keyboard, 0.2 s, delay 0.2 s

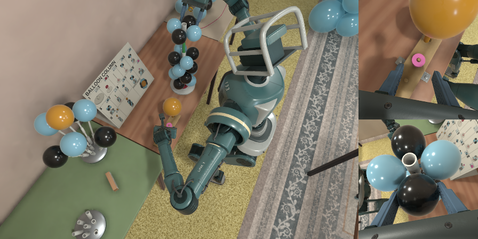R 49 717 886, -28 80 -54, -89 1 46, 70. L -59 1070 499, 7 80 59, 99 0 -12, 54. Base. Camera 1144, 0 89 46, 100 0 0

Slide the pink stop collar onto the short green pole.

R> f15 s1 x2 L> d1 f15 w13
